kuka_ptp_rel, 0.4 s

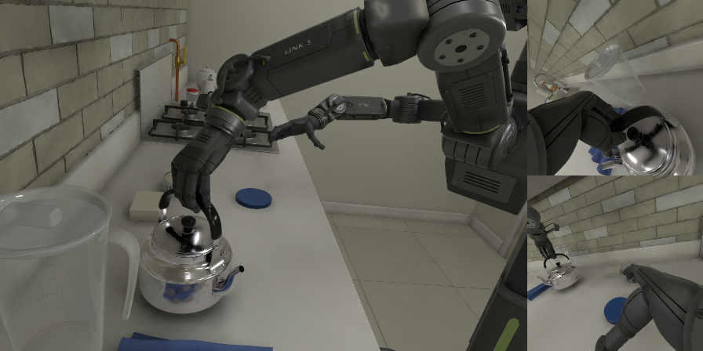R joints 76 14 -84 83 -66 31 -160, 485 186 1053, -51 64 -57, 73 67 10, 81, tips 13 -31 89, 18 110 90, 3 110 91, -11 111 88, -26 105 70. L joints -1 129 -31 96 89 -63 103, 348 654 1090, 0 0 -100, 14 -99 0, 5, tips 12 -26 104, 19 -44 105, 3 -44 104, -11 -50 102, -23 -41 91. Torso joints 749. Camera -48 971 1366, 58 -71 -40, -74 -67 12

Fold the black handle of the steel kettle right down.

R: PTP_REL {A1 -0.06, A2 -0.16, A3 0.04, A4 -0.27, A5 0.05, A6 0.10, A7 -0.14}
L: PTP_REL {A1 10.84, A2 3.20, A3 -4.55, A4 12.07, A5 -4.27, A6 8.99, A7 -11.91}
L: GRIP(0.0)
L: SET_index({index_x -0.9, index_y 0.4, index_z 0.5})
L: SET_ring({ring_x 0.7, ring_y 1.7, ring_z 0.1})
L: SET_little({little_x -0.6, little_y -1.3, little_z 0.2})
